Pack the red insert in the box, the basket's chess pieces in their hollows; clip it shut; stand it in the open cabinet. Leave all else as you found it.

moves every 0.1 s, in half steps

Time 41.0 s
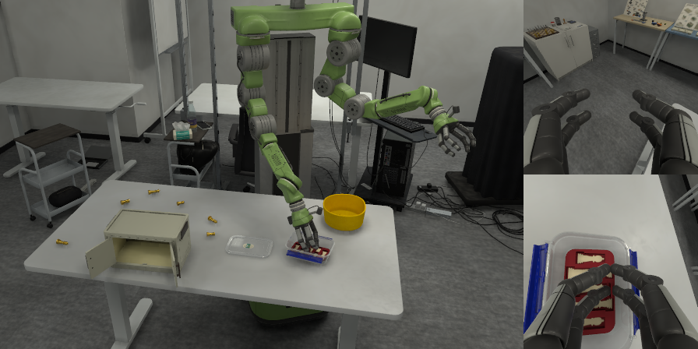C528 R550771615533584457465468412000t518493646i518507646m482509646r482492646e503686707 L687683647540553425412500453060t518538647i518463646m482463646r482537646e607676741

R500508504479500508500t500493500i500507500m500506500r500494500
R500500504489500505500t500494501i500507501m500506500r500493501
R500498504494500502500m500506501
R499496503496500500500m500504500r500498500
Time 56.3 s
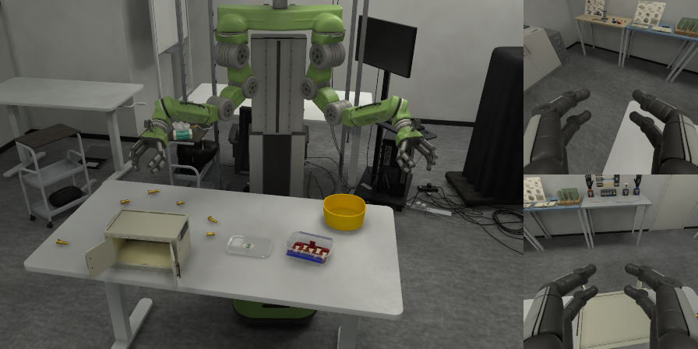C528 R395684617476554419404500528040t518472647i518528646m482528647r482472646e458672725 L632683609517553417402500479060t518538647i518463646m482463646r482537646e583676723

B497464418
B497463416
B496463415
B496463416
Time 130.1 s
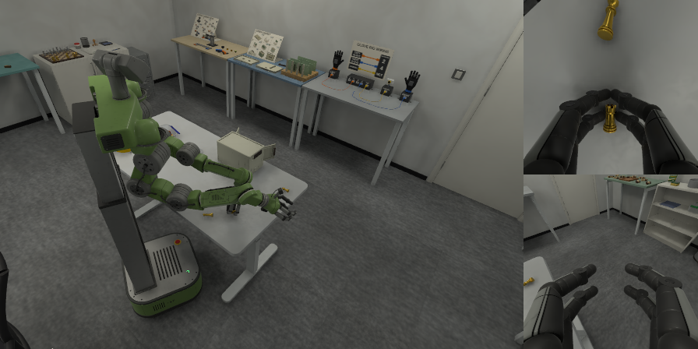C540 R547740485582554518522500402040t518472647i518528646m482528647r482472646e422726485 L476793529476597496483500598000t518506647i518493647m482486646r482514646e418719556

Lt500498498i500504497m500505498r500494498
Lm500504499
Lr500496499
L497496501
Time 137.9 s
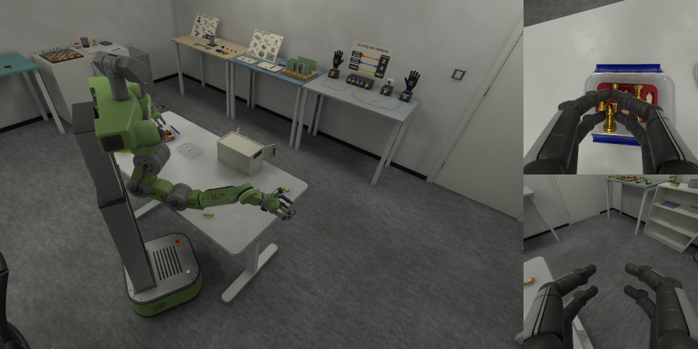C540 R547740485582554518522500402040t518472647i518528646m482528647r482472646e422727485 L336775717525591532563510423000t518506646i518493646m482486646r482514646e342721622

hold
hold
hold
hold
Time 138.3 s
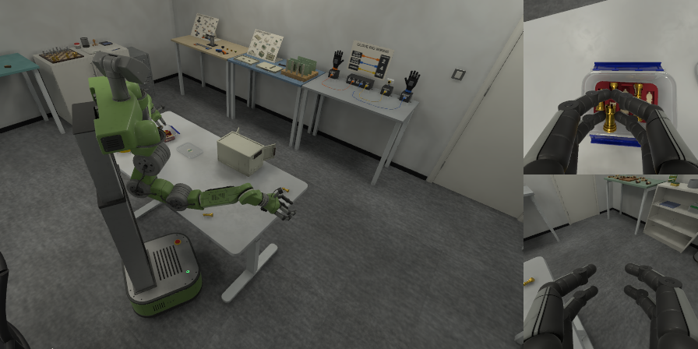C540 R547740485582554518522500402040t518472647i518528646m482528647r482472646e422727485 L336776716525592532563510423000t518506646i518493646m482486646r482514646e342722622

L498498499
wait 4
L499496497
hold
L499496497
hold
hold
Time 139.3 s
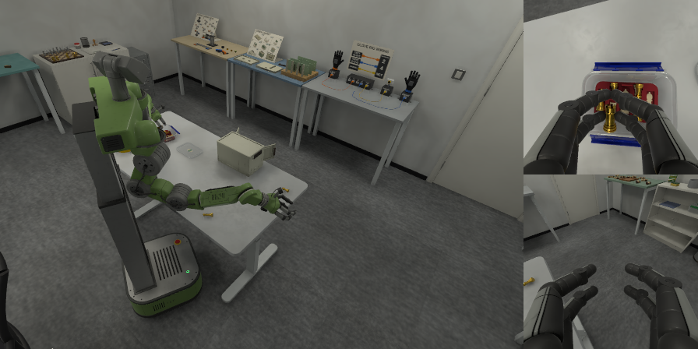C540 R547740485582554518522500402040t518472647i518528646m482528647r482472646e422727485 L336776716525592532563510423000t518506646i518493646m482486646r482514646e342722622

hold
Re497490501 L501506498500500509500e508494498
L505514498499500518500
L508526498499500527500
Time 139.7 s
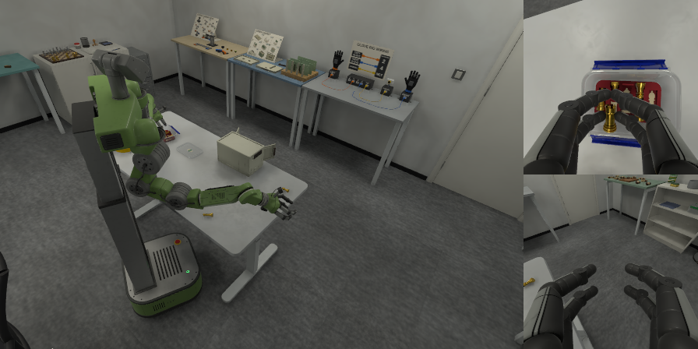C540 R547739485582554518522500402040t518472647i518528646m482528647r482472646e422725485 L337778717517593531562514423000t518506646i518493646m482486646r482514646e344721622

L506536497499498527500
L504544498499498518500
L501548498
L499538497
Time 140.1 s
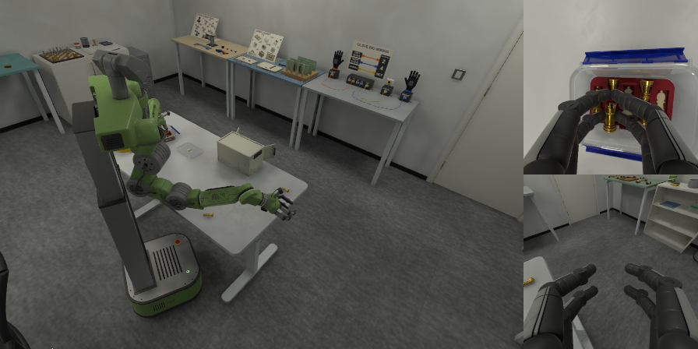C540 R547740485582554518522500402040t518472647i518528646m482528647r482472646e422726485 L337787716507595530561520423000t518506646i518493646m482486646r482514646e347725622

L498522496
hold
L498500496
Lt500501500i500500499m500503499r500498499
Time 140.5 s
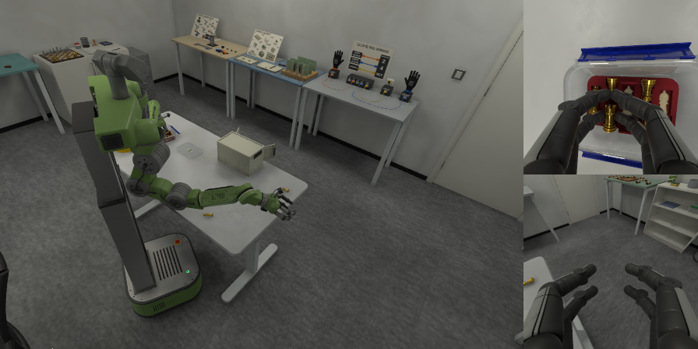C540 R547740485582554518522500402040t518472647i518528646m482528647r482472646e421726485 L337789716507595531561520423000t518506646i518493646m482486646r482513646e347726621

Lt500507500i500494500m500499500r500501500
Lt500510500i500490500m500497500r500504500
Lt500509501i500490501m500497500r500504501
Lr500505501
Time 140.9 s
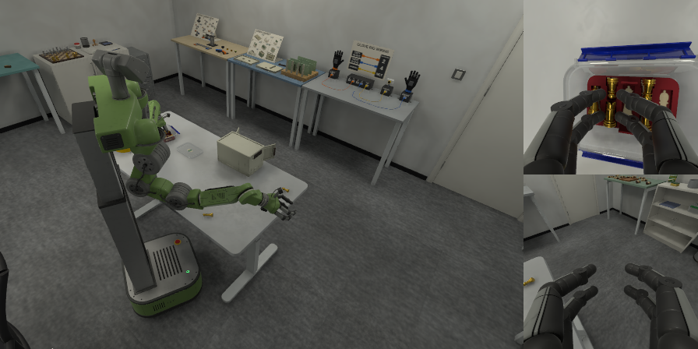C540 R547740485582554518522500402040t518472647i518528646m482528647r482472646e422726485 L337789716507595531561520423016t518516647i518484646m482483646r482515646e347726621

Lt500502500r500505501
Lt500501500r500505501
Lr500505501
hold
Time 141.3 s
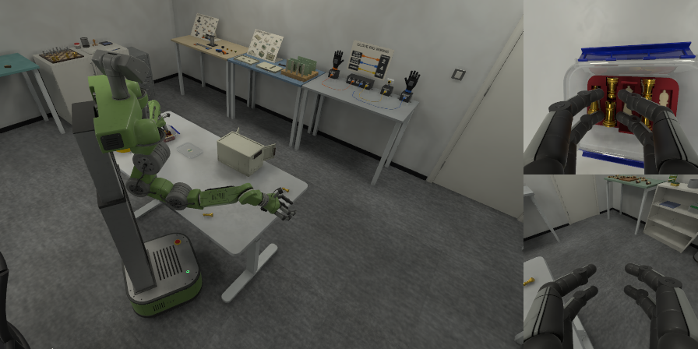C540 R547740485582554518522500402040t518472647i518528646m482528647r482472646e422726485 L337789716507595531561520423019t518517647i518482647m482483646r482517646e347726621

hold
L498484499r500501501
L498464499
L503434499503504502500r500499500
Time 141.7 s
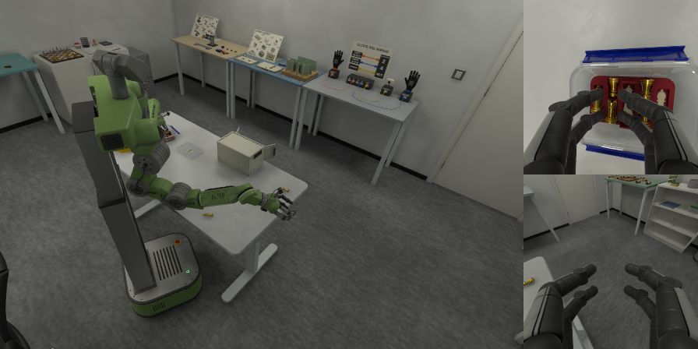C540 R547740485582554518522500402040t518472647i518528646m482528647r482472646e422726485 L337786716507595531561520423019t518517647i518482647m482483646r482520647e347725621

L510414499506508506500t500501500i500499500m500499500
L528400500513524517500
L543396501522538526500t500502500m500499500r500500499
L556396502528548532500t500501500i500499500m500499500
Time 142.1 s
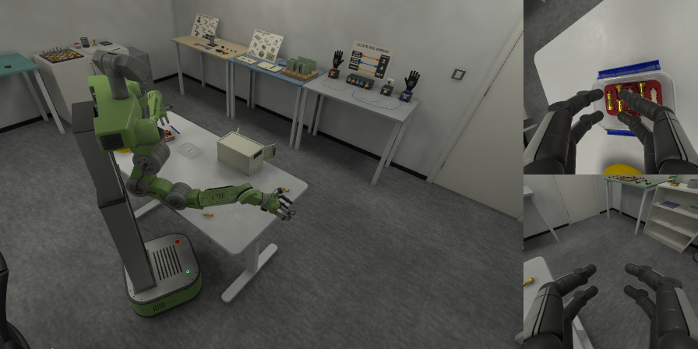C540 R547740485582554518522500402040t518472647i518528646m482528647r482472646e421726485 L343765717501591541542537417021t518519647i518482647m482482646r482518646e350722617

L562402501528550532500t500501500i500499500m500499500r500501500
L571414497526550531500
L581430491522548531500
Re500498500 L595452483512544528500e531512478
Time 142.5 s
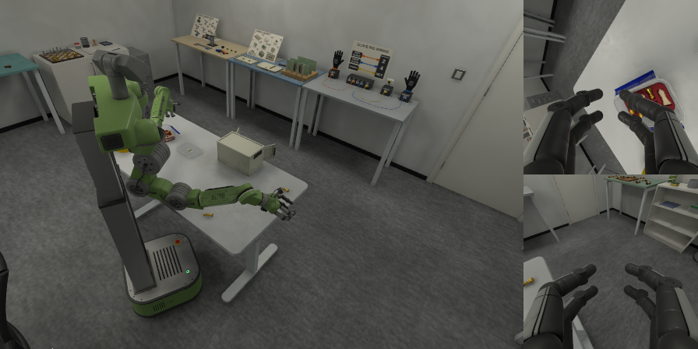C540 R547740485582554518522500402040t518472647i518528646m482528647r482472646e421726485 L358748717499583556502556417023t518519647i518481647m482481647r482519647e356723610

L606470475504540525500
L613484472501536523500
L612492469500534521500
L610498468498534520500
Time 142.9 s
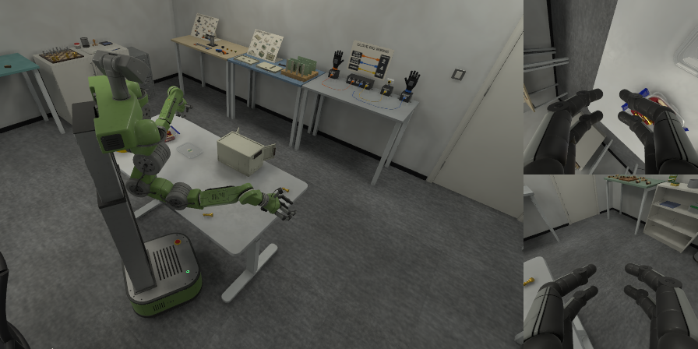C540 R547740485582554518522500402040t518472647i518528646m482528647r482472646e421725485 L382746711499582557472555421023t518519647i518481647m482481647r482519647e363724607

L613498467498534520500
L613498467499534522500
L610500464499534522500
L606500455499534522500
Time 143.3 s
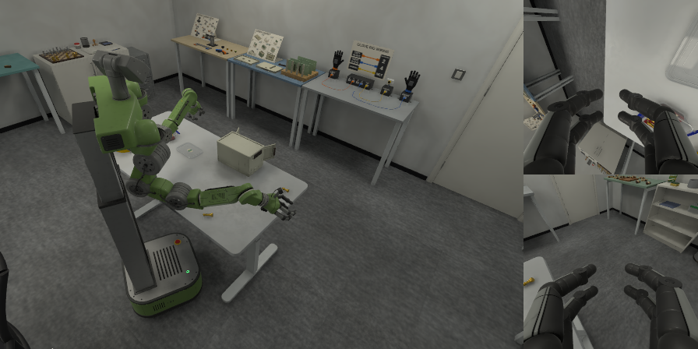C540 R547740485582554518522500402040t518472647i518528646m482528647r482472646e421725485 L405745704500583556445547431023t518519647i518481647m482481647r482519647e370723606

L602498445500536521500
L594498432497534517500
L584496421495532513500
L574498411492528509500
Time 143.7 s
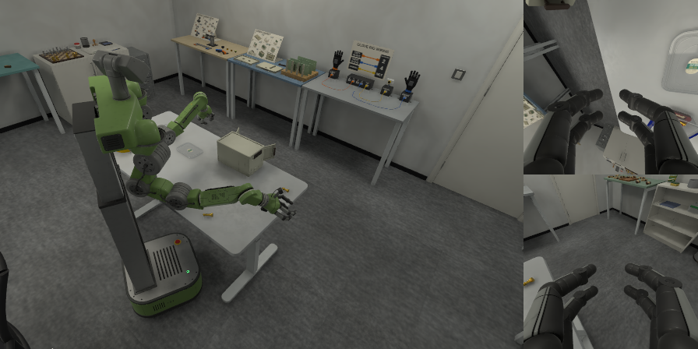C540 R547740485582554518522500402040t518472647i518528646m482528647r482472646e421725485 L424745690503584555425538445023t518519647i518481647m482481647r482519647e376723602

L563498405492528507500
L557500399492526507500
L554498397492526507500
L552498396492526507500
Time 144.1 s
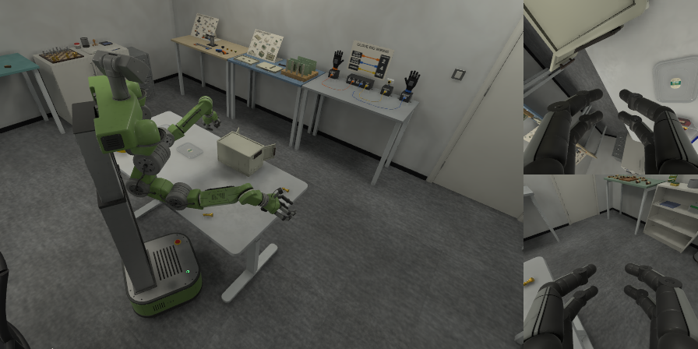C540 R547740485582554518522500402040t518472647i518528646m482528647r482472646e421725485 L435745672507586550416532457023t518519647i518481647m482481647r482519647e377722595

L550498395492526507500
L549498397492526507500
L552498396491526508500
L552498396491526508500
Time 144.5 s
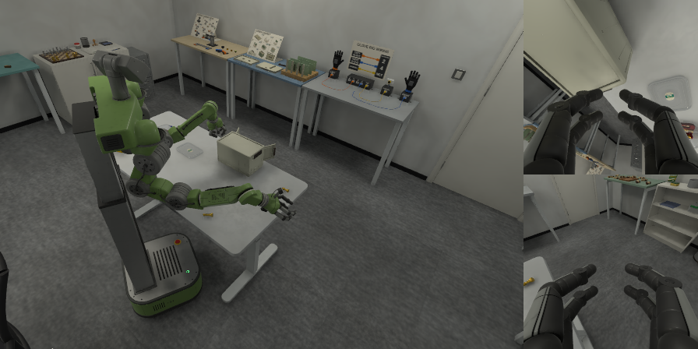C540 R547740485582554518522500402040t518472647i518528646m482528647r482472646e421725485 L446745650511589545407525472023t518519647i518481647m482481647r482519647e377720589

L552500396492526507500
L552500396492526507500
L552498396492524507500
L552498396491526508500
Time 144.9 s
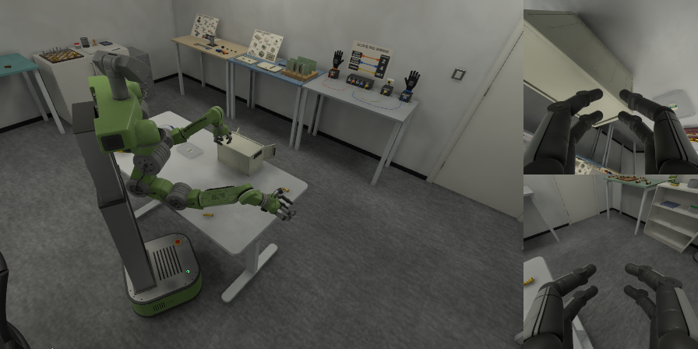C540 R547740485582554518522500402040t518472647i518528646m482528647r482472646e421725485 L457745629513591538403519488023t518519647i518481647m482481647r482519647e381717584

L550498395491526508500
L546498395492526507500
L540498394492528507500
L527498389491532508500
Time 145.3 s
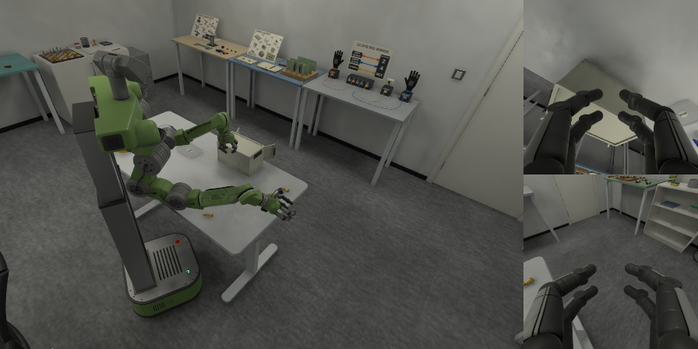C540 R547740485582554518522500402040t518472647i518528646m482528647r482472646e421725485 L468745604514594530401512509023t518519647i518481647m482481647r482519647e386714580

L515498384490538510500
L501498385486546513500
L488498387484552516500
L475498389483556518500
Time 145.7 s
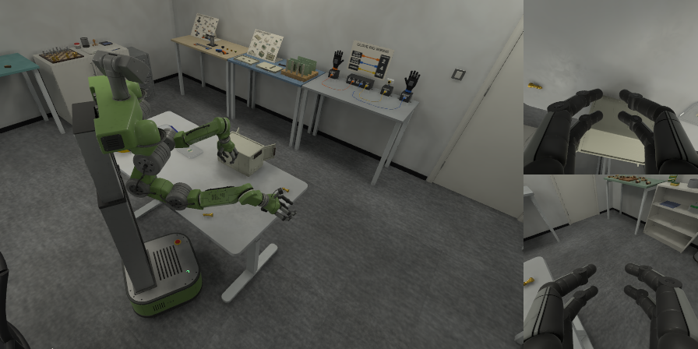C540 R547740485582554518522500402040t518472647i518528646m482528647r482472646e421725485 L468745583513597519407506536023t518519647i518481647m482481647r482519647e388712575

L465500391484556516500
L460502392484556516500
L459506394483556518500
L461516395483558518500
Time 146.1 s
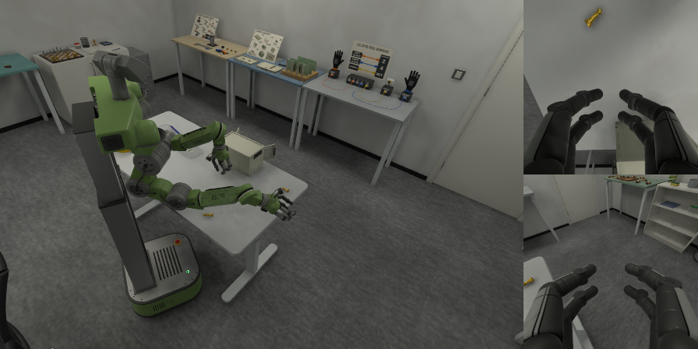C540 R547740485582554518522500402040t518472647i518528646m482528647r482472646e421725485 L460746557505600503431501572023t518519647i518481647m482481647r482519647e387712571

L463530399482560520500
L465548404486556524500
L468564411488552530500
L471580421491548532500
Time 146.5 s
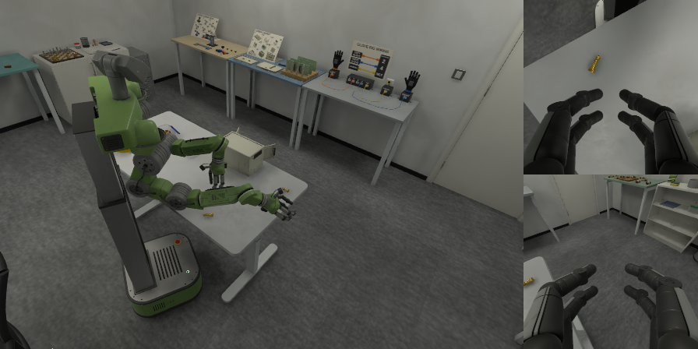C540 R547740485582554518522500402040t518472647i518528646m482528647r482472646e421725485 L454756538487599496463499593023t518519647i518481647m482481647r482519647e390712565

L474590432492546530500e537510468
L476598438493546528500e540512465
L477596443492544526500
L479586451493536524500
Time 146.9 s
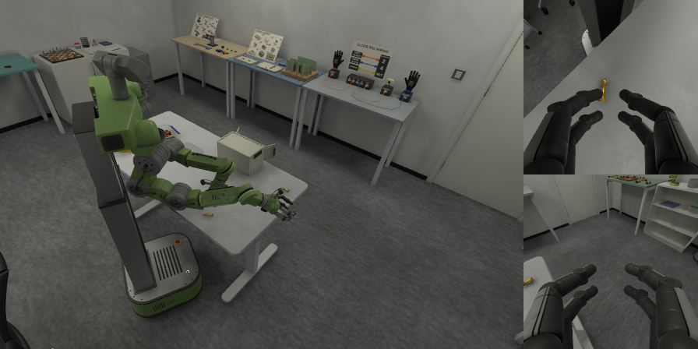C540 R547740485582554518522500402040t518472647i518528646m482528647r482472646e421725485 L449776525466594500495498600023t518519647i518481647m482481647r482519647e398715558

L485564462495528518500
L491536479495516509500
L496514495
hold
